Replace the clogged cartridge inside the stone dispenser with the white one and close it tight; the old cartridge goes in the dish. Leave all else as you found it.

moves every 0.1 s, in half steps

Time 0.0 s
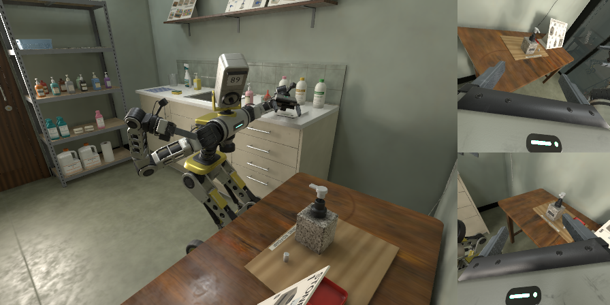C524 R469570452594534500514463408110e405614485 L572573538496531405402479497110e586585655

hold
R500496500 L500496500
R500486500e500486500 L500486500e500486500
R500474500e500474502 L500474500e500472500
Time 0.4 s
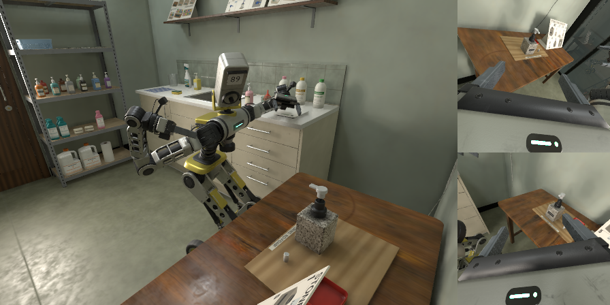C524 R469568452594534500514463408110e405613485 L572570538496531405402479497110e586584655

R500462500e500462502 L500462500e500460500
R500452500e500454498 L500452500e500456498
R500446500e501448494 L500446500e502452496
R500448500e501450496 L500448500e502454498
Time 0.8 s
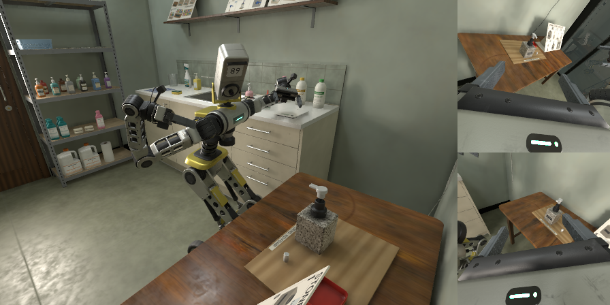C524 R469557452594534500514463408110e405603484 L572560538496531405402479497110e586575654

R500454500e500454500 L500454500e500454500
R500454500e500456500 L500454500e500454500
R500456500e500456500 L500456500e500456500
R500458500e500458502 L500456500e500456500
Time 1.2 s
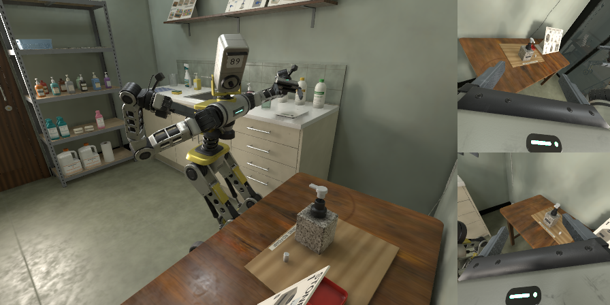C524 R469548452594534500514463408110e405593484 L572550537496531405402479497110e586565654

R500458500e500456502 L500456500e500456502
R500456500e500456500 L500456500e500454502
R500454500e500454500 L500456500e500456502
R500454500e500454500 L500456500e500456500
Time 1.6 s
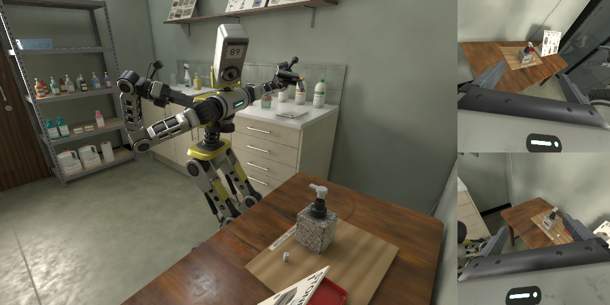C524 R469538452594534500514463408110e405584484 L572541538496531405402479497110e586555654

R500458500e500458502 L500458500e500456502
R500466500e499464506 L500466500e498458504
R500478500e499476506 L500478500e498470504
hold
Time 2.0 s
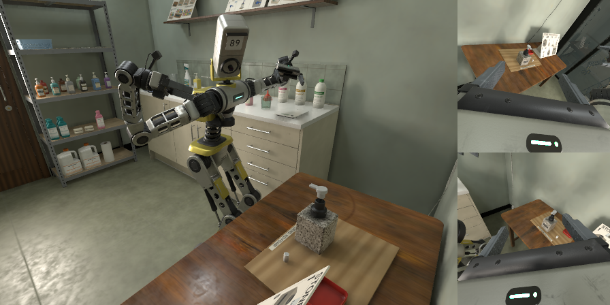C524 R469532452594534500514463408110e405576485 L572535538496531405402479497110e586547655

hold
hold
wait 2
B500500499
B500500494
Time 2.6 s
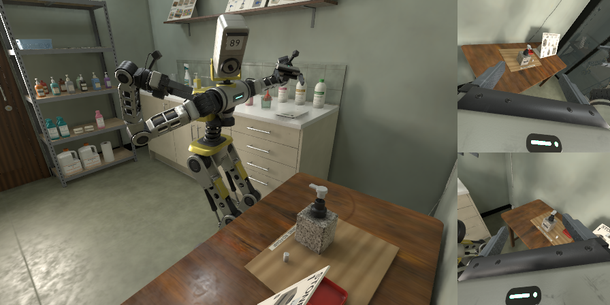C524 R469532452594534500514463408110e405576485 L572535537496531405402479497110e586547655

B500500485
B501500474
R498500500 B501500463
B502500454
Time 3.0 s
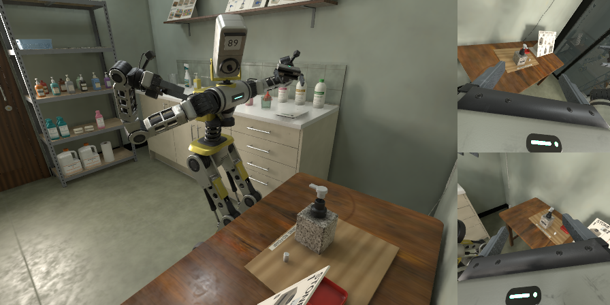C524 R461532454594534494507463407110e400576491 L570535531489531405402479504110e592547647

B502500446
L498500498 B502500438
R500500502 B502500431
R498500502 B502500426
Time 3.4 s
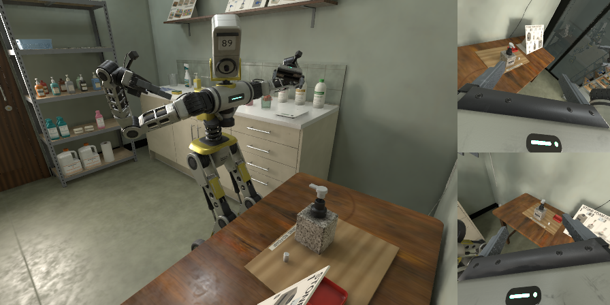C524 R442532460591534477491463407110e388576508 L562535517473531409405479521110e605547627

B502500423
B502500420
B502499419
B502499419
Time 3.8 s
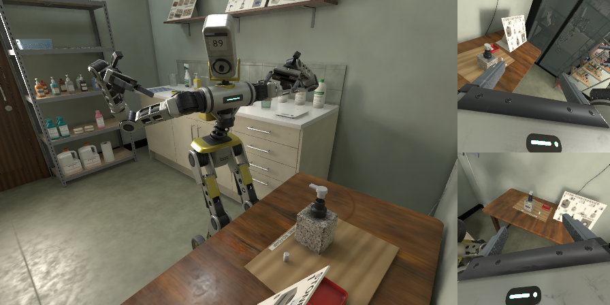C524 R418532473583534456469463412110e377576532 L549535500452531418412479543110e616547597

B502500420
B502500423
B502500428
B502500434
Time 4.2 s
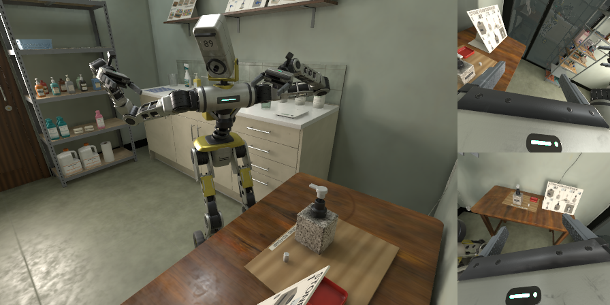C524 R399532491571534439450463422110e373576558 L533535488435531431424479562110e620547567

B502500441
B502500449
B501500457
R500500498 L502498500 B501500467
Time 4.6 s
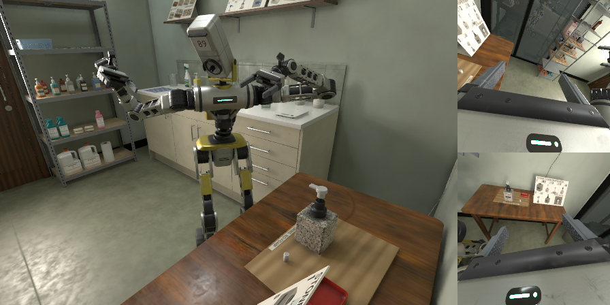C524 R389532505561534428438463430110e373576576 L520535481425531442435479573110e619547546

B501500477
R502500498 L502500500 B500500488
R502500498 B504500496
B515500500
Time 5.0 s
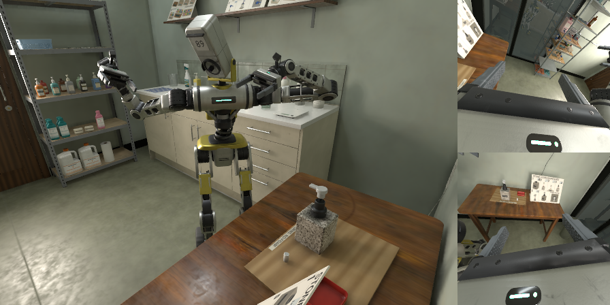C524 R386532510557534426435463433110e374576580 L516534480422531445438479576110e618547540

R501500496 B531500500
B545500500
B554500500
B555500500
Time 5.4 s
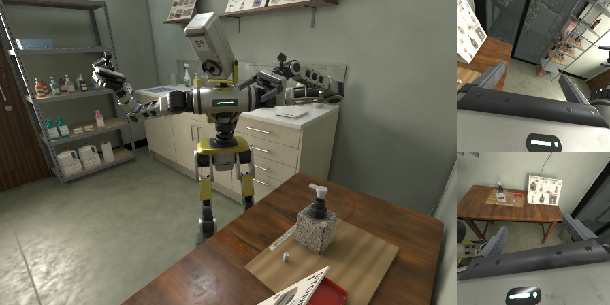C524 R389532492557534426435463433110e376576563 L519535463422531445438479576110e620547523

B551500500
B541500500
B526500500
B510500501
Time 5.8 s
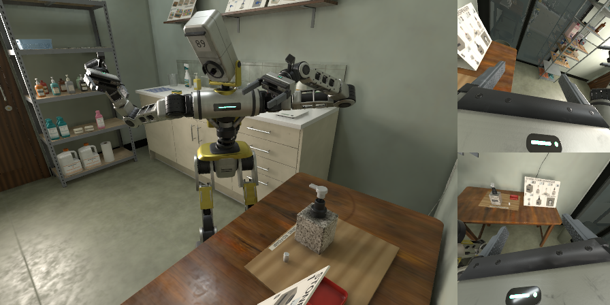C524 R391532473557535426435464433110e378576545 L521535444422531445438478576110e622547505

B504500509
B507500524
R501500496 L502500496 B514501540
L504502497 B520501554
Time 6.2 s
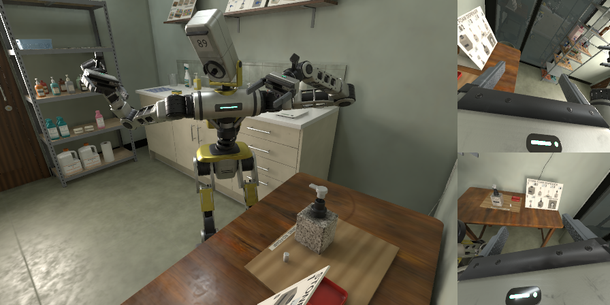C524 R395532465562534430440463429110e378576535 L527534443426531440434479572110e624547510

R502500496 B524501563
R502500498 B527501570
B528502572
B527502570
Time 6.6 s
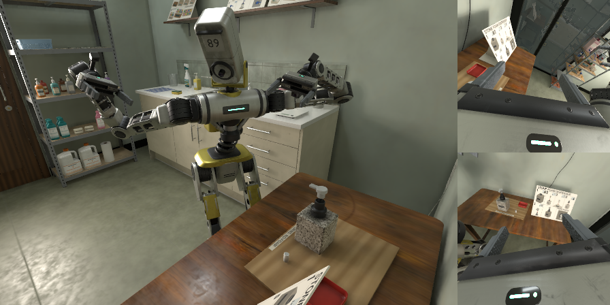C524 R413532435575534443455464418110e381576501 L546535441439531427421479557110e628547526

B524502563
B519501554
B515500541
B509500526
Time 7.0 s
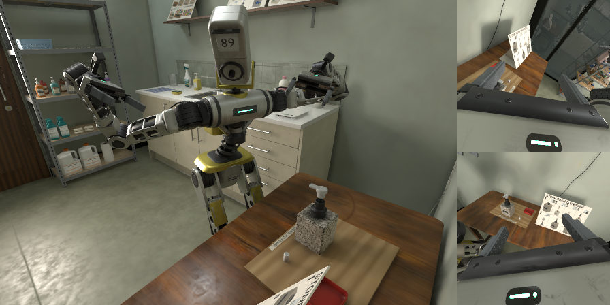C524 R431532415583535456469463412110e389576474 L562535442452531418412479543110e629547539

R498500502 L498500500
R496500503 L498500500
hold
hold
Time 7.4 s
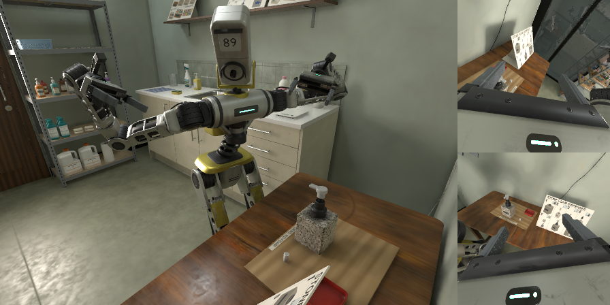C524 R433532413584534458470463412110e391576472 L563535443453531417412479542110e629547541

hold
hold
R504502501499498504500 L500502498500502498500
R523516497503494523500 L500518488498510484500
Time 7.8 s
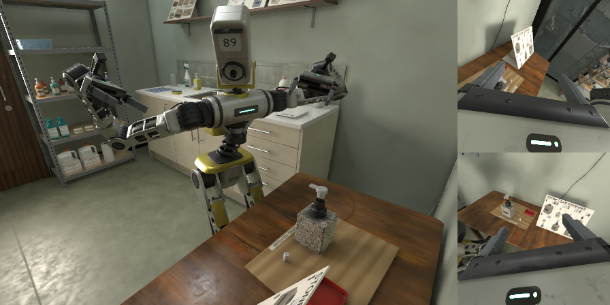C524 R433532413584535458471463412110e390576471 L563535442453531417412479542110e629547540

R543534493506486545500 L499536476498522466495
R564548492510480562500 L498550466498532451500
R572556491513474570500 L497558461497540445492
R576560492515472569500 L497564459495546443500
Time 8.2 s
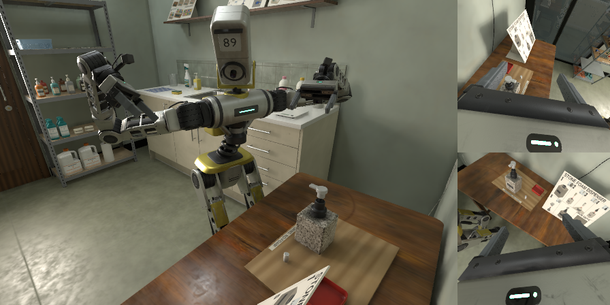C524 R445541412567569472500463407110e388563461 L563544436448545427421507561102e630548529

R576560490518472561500 L497566459496548441500
R578562490520474549500 L499566460496552441500
R580564490521476539500e540462394 L501564462496554441495
R582566488523478527500 L503562464497556443500
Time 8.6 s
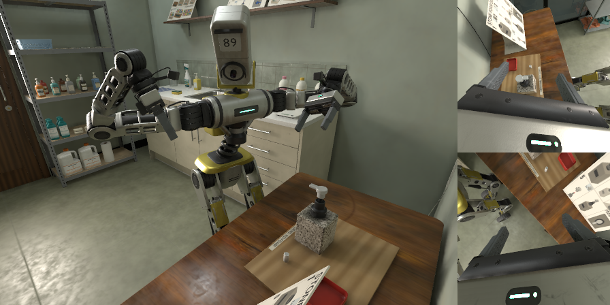C524 R462555409539592495529483406110e393552438 L562558427448566446459536584097e628549512

R584568487522478517500 L505558464499560445497
R587572485522482505500 L507556465500562450500e472486422
R591574484521484495500 L509554465502564452497
R593576484520486482500 L511554465502566454500
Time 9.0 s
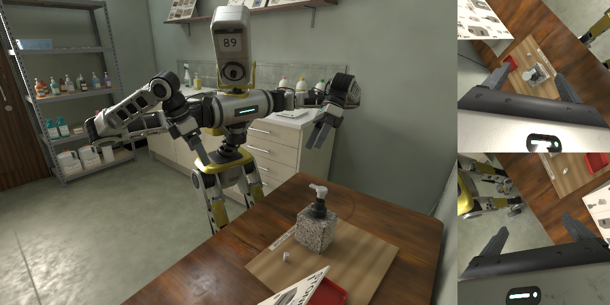C524 R480570406532594515543500410110e404553421 L564571420457584468514541590091e623547496

R595580482519488474500 L513554463502568456497
R595580480516490468500 L515554464502568456500
R596578478515492466500 L515554464504568456500
R594576478515492464500 L515556462506568456500
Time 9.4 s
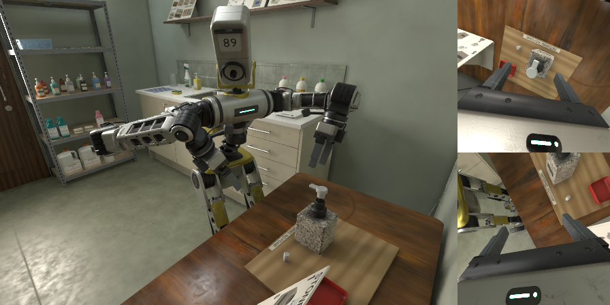C524 R501587403547582531551503414110e410558414 L567582412475596488567526569088e613547481

R594576476517492462500 L517554462507568459496
R594574476517492462500 L514544468509556465500
R594574476517492464500 L511530475507542475500
R594572476517492466500 L506516487504524486500
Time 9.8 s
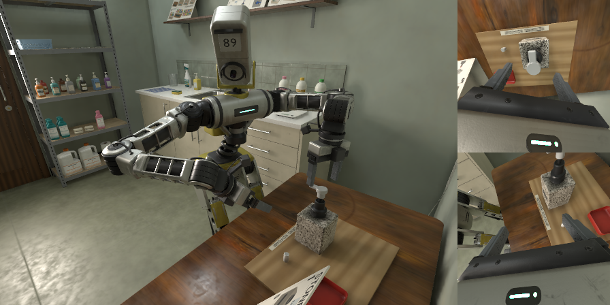C524 R521603399564562545558500418110e421570407 L569592405498600500593502536084e602546470

R596572478518492468500
R594568478518492472500e597570480
R592566478517492474500e606564488
R587562479519492476500
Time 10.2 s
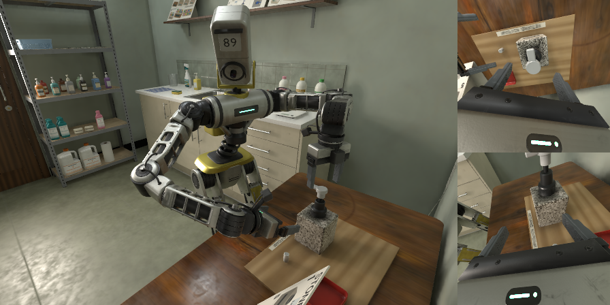C524 R541618395571541558564499423110e442585403 L570592404500600500594500533084e601546469

R581560482519494480500
R567546484514496486500
R548532488509496489500
R525516491
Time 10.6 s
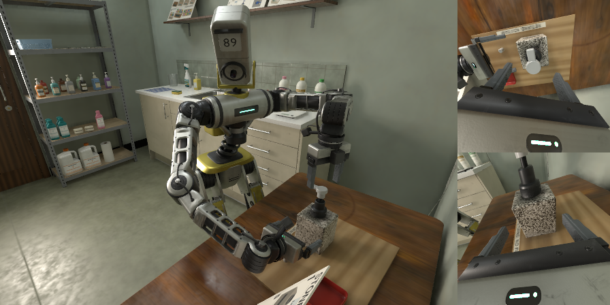C524 R555628392571525565567500426110e466594404 L570592404500600500594500533084e601546469

R506506497500500498500
hold
hold
hold
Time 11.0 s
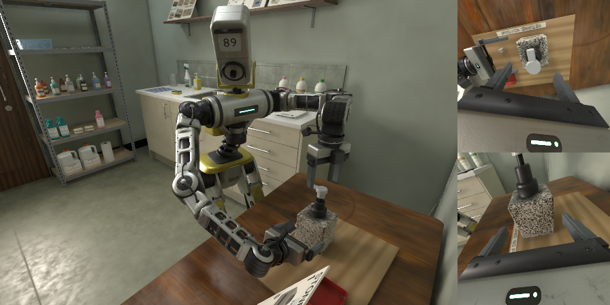C524 R556629392572524566568500426110e467594404 L570592404500600500594500533084e601546469

hold
R524504519 L500538500
R547510540502502500500 L498576502
R558516554 L500594502
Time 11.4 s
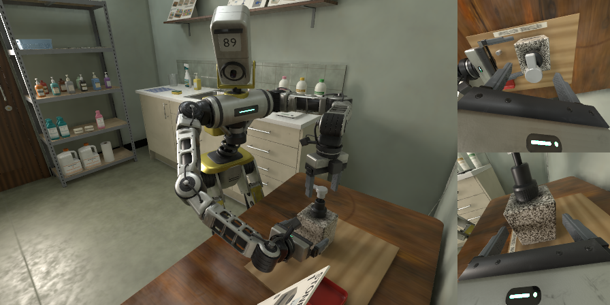C524 R562631397572524565567501426110e469595405 L569603405500600500594500533084e602550469

R552518549500500500500 L500588500500500498486
R545514540 L500572500
R534512531 L500552500
R518508518 L500528500
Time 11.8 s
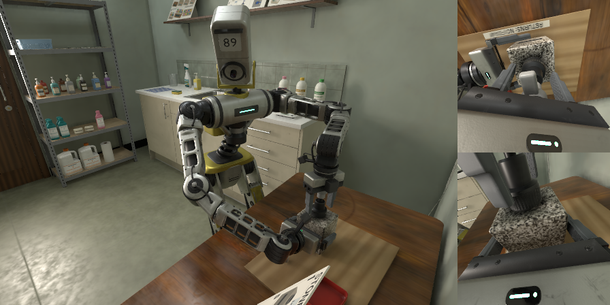C524 R571633405572524565567500426110e474598408 L570616405501600500594499533070e602557469

hold
hold
hold
R500498500500500500460 L500498500500500500460
R500498500500500500460 L500498500500500500460
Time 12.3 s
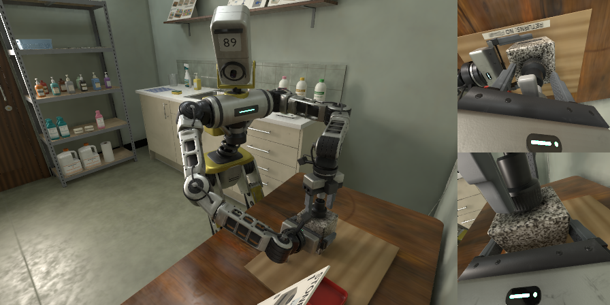C524 R571633406572524565567500426095e474598408 L569617405501600500594499533069e602558469

R500500498500500500460 L500500500500500500460
R500500498500500500490 L500500500500500500490
R500500498500500500490 L500502500500500500490
R500500498500500500490 L500504500500500500490
L500506500500492500500
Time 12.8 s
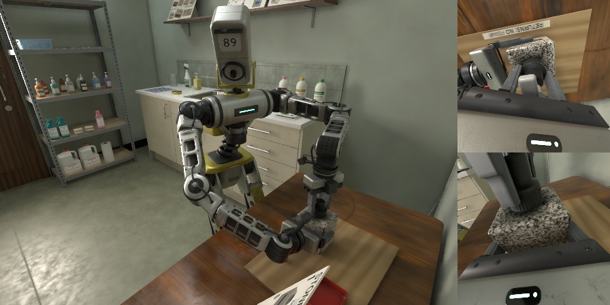C524 R571633406572524565567500426095e474598408 L569617405501600500594499533048e602558469

L500506500500476500500
L500506500500466500500
L500506500500462500500
L500506500500470500500
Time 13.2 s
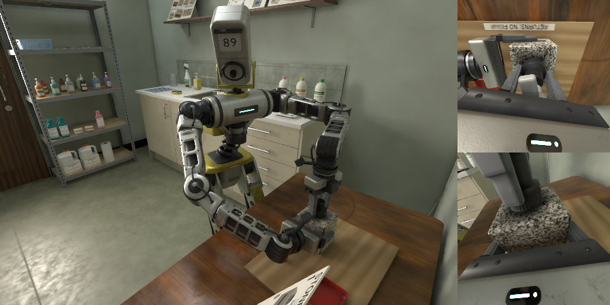C524 R571633406572524565567500426095e475598408 L569617405501600500585499552048e602558469

hold
hold
L500506500500498500500
hold
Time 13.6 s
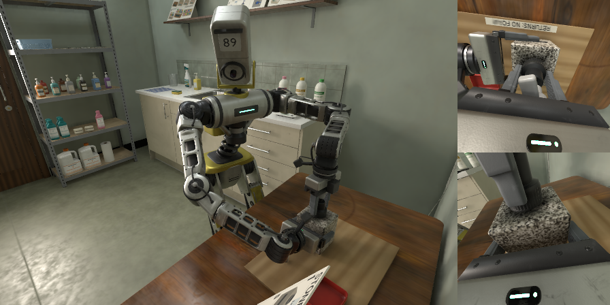C524 R571633406572524565567500426095e475598408 L569617405501600500582499557048e602558469

hold
L500506500500454500500
L500506500500408500500
L500506500500388502500
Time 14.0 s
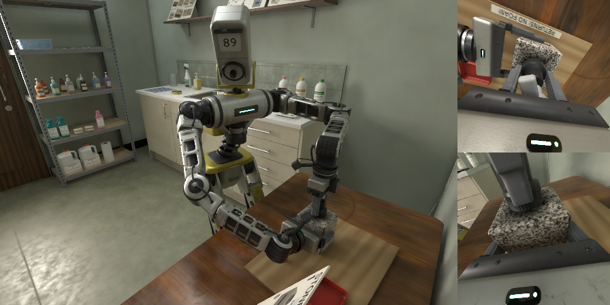C524 R571633406572524565567500426095e475598408 L569617405501600500560499580048e602558469

L500506500500388500500
L500506500500388500500
L500506500500386500500
L502506502500386500500
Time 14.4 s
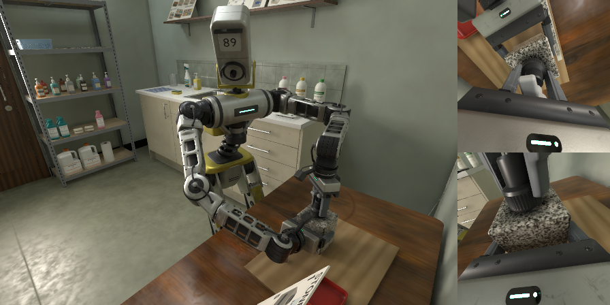C524 R571633406572524565567500426095e475598408 L569617404500600500482500598048e601559469

L502506502500386500500
L500506502500386500500e503496504
L500506502500386498500
L500506502500386498500
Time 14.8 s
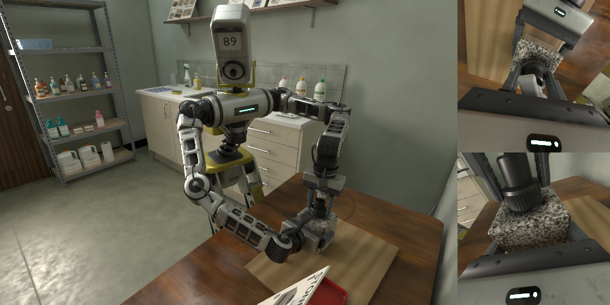C524 R571633406572524565567500426095e475598409 L569617404500600500416500554048e602558469

L500506502500386498500
L500506502500388498500
L500506502500388498500
L500506502500386500500
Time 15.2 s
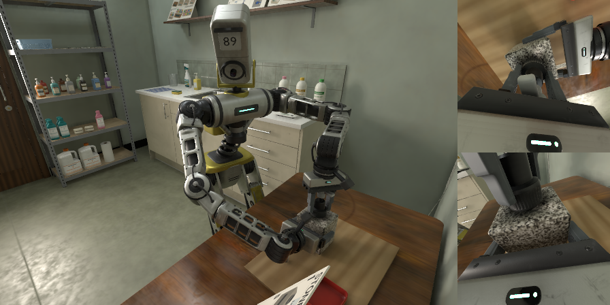C524 R571633406572524565567500426095e475598409 L570617404500600500403500475048e602558469

L500506502500386500500
L500504502500386500500
L500504502500386500500
L500502502502386500500
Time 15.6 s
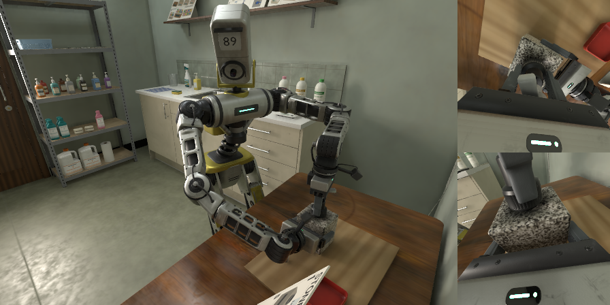C524 R571633406572524565567500426095e475598409 L570616404501600500453500412048e602559469

L500502502500386500500
L500500502500388500500
L498500502500388500500
L498500502500388500500
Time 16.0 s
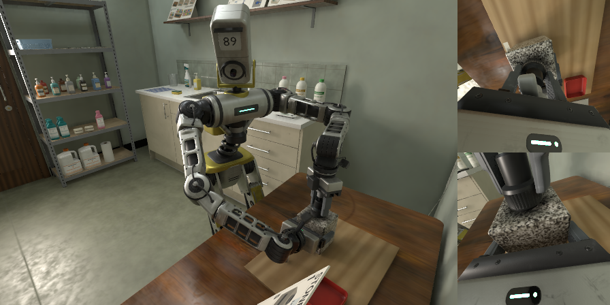C524 R571633406572524565567500426095e475598409 L570616405501600500533500406048e602559469

L498500500500396500500
L500500500500434500500
L500500500500474500500
hold
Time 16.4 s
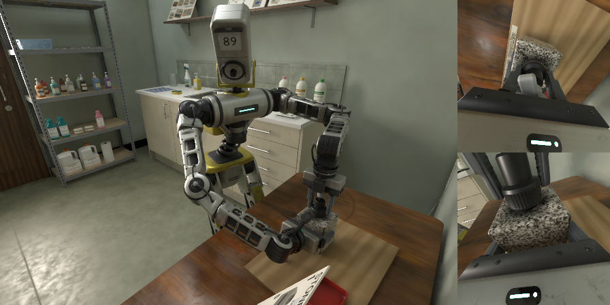C524 R571633406572524565567500426095e475598409 L570616405500600500574500433048e602560469

hold
L500500500500500500540
L500500500500500500540
L500500500500500500530
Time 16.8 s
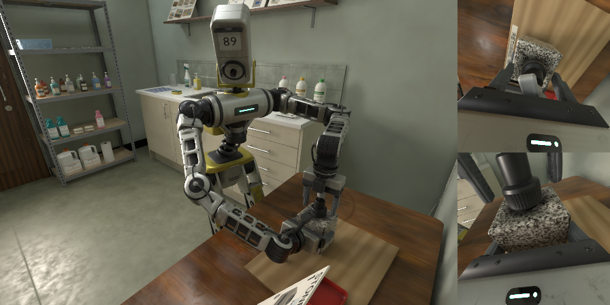C524 R571633406572524565567500426095e475598409 L569616405500600500575500433089e602560469

hold
L500500500500504500500
L500498500500516500500
L500494500500536500500
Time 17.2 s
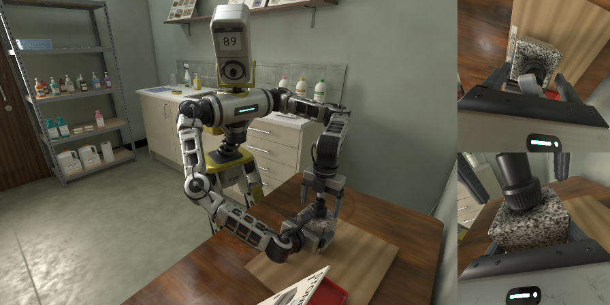C524 R571633406572524565567500426095e475598409 L569616405500600500571500430092e602560469

L500496500500568500500
L500498500500596500500
L500500500500608500500
L500500498500612500500
